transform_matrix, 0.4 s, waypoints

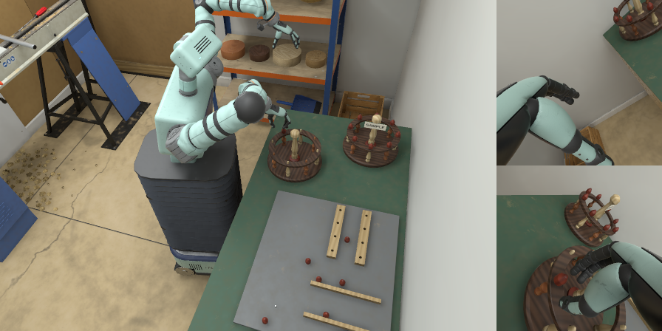R 387 8 1018, 0 1 -100, 100 0 0, 29, tips 12 19 105, 20 62 107, 5 60 105. L 401 370 1147, 0 0 -100, -100 0 0, 81, tips 13 10 103, 18 -89 104, 3 -90 105. Base. Camera 452 -1070 2014, -12 65 -75, 99 10 -8
right matrix: 0.003 1.000 0.004 0.387 1.000 -0.003 0.006 0.008 0.006 0.004 -1.000 1.018; gripper: 0.029; thumb: 0.012 0.019 0.105; index: 0.020 0.062 0.107; middle: 0.005 0.060 0.105
left matrix: -0.004 -1.000 0.001 0.401 -1.000 0.004 0.000 0.370 0.000 -0.001 -1.000 1.147; gripper: 0.081; thumb: 0.013 0.010 0.103; index: 0.018 -0.089 0.104; middle: 0.003 -0.090 0.105
base: 0.000 0.000 0.000

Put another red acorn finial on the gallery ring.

right matrix: 0.042 0.999 0.003 0.388 0.999 -0.042 0.004 0.008 0.005 0.002 -1.000 1.035; thumb: 0.013 0.020 0.105; index: 0.020 0.060 0.106
left matrix: -0.003 -1.000 0.001 0.401 -1.000 0.003 -0.001 0.370 0.001 -0.001 -1.000 1.147
